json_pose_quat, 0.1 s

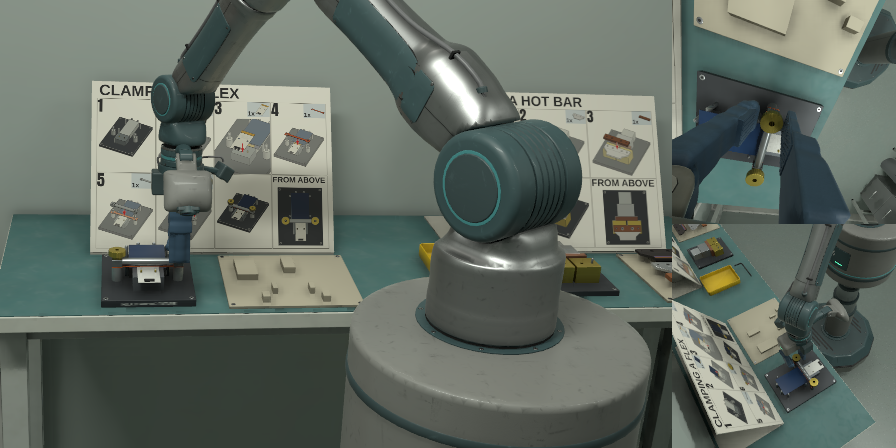R 573 298 61, -8 1 -100, -100 5 9, 32. Camera -1053 498 727, 90 -25 -34, -24 -97 7
{"arm": {"position": [0.573, 0.298, 0.061], "rotation": [0.027, 0.688, -0.725, -0.033], "gripper": 0.032}}

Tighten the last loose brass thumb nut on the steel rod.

{"arm": {"position": [0.575, 0.290, 0.061], "rotation": [0.037, 0.856, -0.514, -0.023]}}
